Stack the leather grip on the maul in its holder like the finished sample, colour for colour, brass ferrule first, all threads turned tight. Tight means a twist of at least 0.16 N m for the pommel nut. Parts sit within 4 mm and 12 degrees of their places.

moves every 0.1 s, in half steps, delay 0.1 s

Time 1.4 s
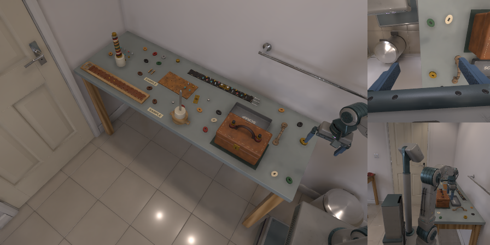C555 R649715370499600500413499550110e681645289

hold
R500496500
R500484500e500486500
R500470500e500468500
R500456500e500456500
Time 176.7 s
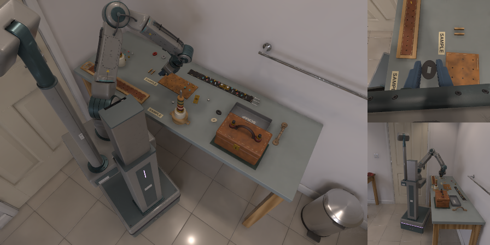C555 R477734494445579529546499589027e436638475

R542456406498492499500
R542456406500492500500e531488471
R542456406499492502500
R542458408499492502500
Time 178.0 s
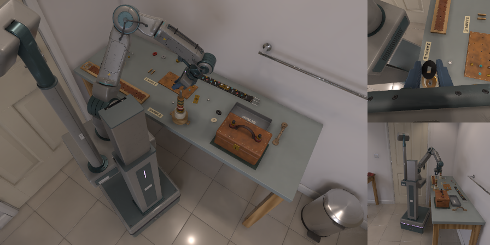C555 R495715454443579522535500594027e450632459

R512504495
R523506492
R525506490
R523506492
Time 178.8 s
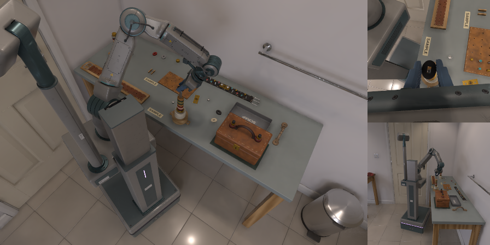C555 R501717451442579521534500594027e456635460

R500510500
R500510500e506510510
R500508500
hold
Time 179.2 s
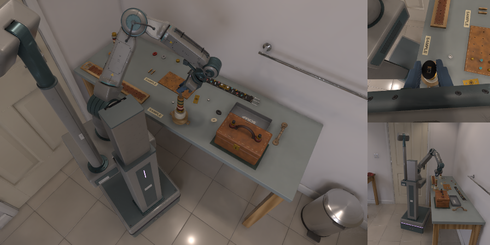C555 R501719451442579521534500594027e457636461

hold
hold
R500508500
R498516499
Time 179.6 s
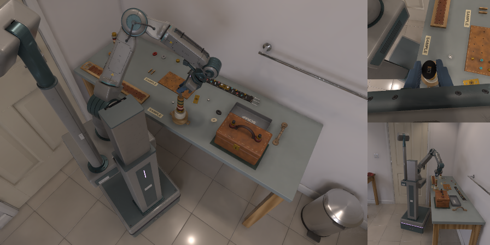C555 R501719451443579521534500594027e457637462

R500526500
R500534500
R500542500
R500544500
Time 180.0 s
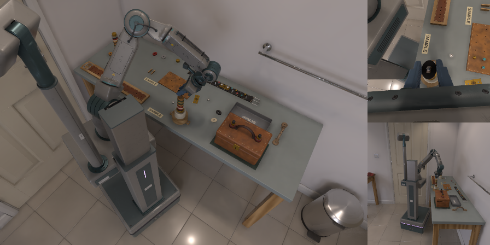C555 R501725451442579521535500594027e459639463

R500536500
R498522499
R500510500
R500502500500500500516
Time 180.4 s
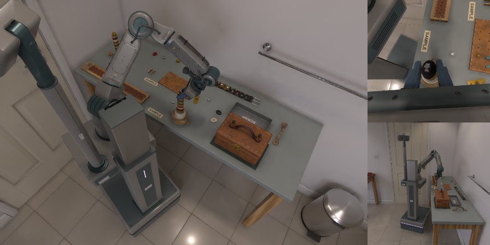C555 R501731451442579521535500594027e462642465

R500500500
hold
hold
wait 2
R516478494
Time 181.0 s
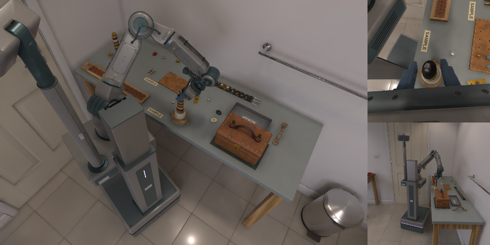C555 R501732451442579521535500594043e462642465

R530456489500498500506
R526438495500490500500
R509434506500478500500
R484444521500468500500
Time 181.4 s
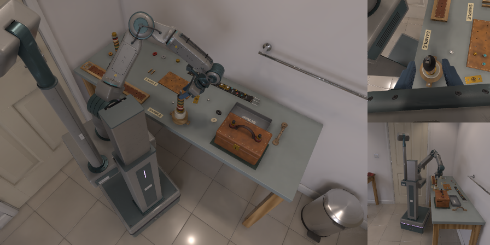C555 R505724450442579520532500595049e462641463

R467462530500462500500e456482509
R458476534499460502500
R455482536499460502500
R456488534499460502500
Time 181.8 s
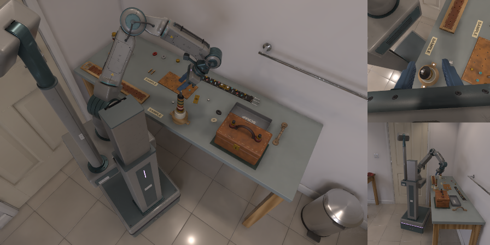C555 R500715455439579504507500600049e454636463

R456494534500460500500
R455498536500460500500
R457498536502460501500
R458496534500460500500
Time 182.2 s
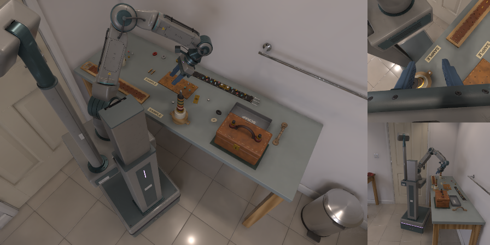C555 R491714463440579487478500598049e444633464

R460496535500460500500
R460498535500460500500
R460498535499460502500
R460496535499462502500
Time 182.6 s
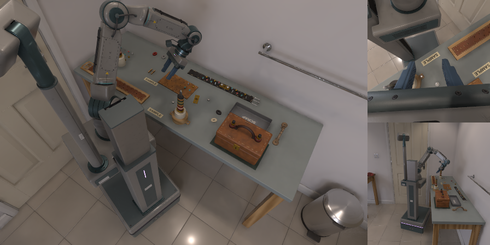C555 R482713470447579470452500587049e436631464

R461498537500462500500
R461498537500460500500
R461498537500460500500
R461496537500460500500
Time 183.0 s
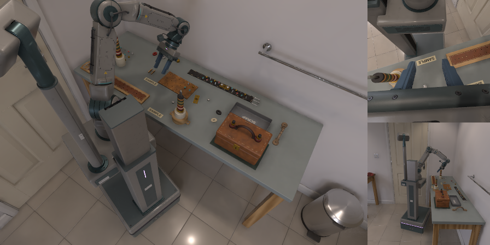C555 R474712477457579456429500571049e429629464

R461496537500460500500
R461498537500460500500
R463498538500460500500
R463498538500460500500
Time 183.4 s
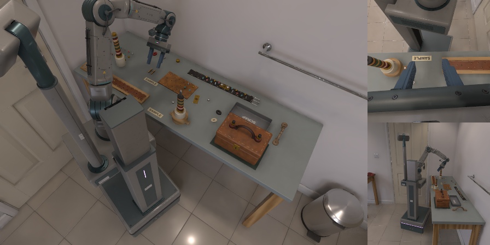C555 R466712485471579446412500547049e422628464

R462498540499460502500
R462498541499460502500
R462496540500462500500e467504506
R462496540500460500500
